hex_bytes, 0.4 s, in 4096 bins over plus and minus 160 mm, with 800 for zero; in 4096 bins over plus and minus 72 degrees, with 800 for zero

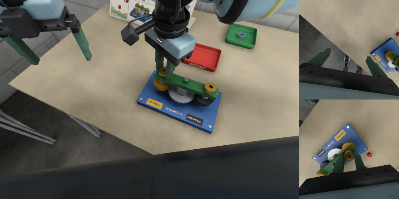R 40 285 261, 1 100 1, -61 0 79, 28. L -205 219 243, 0 100 0, 99 0 13, 110. Camera 404, 0 86 50, 100 0 0

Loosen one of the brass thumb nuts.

8037FC7FD7F88092B3D5B800800800800800800000
